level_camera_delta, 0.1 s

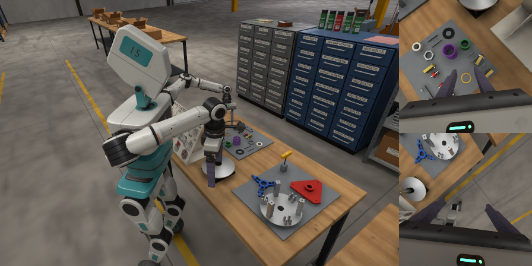R 31 605 646, 0 100 0, -26 0 -97, 128. L 160 912 1433, 1 90 -43, -100 -1 -4, 53. Base. Camera 1789, -3 56 83, 100 5 0

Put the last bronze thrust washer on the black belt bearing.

R500500500 L504518513501501499500 B500500500
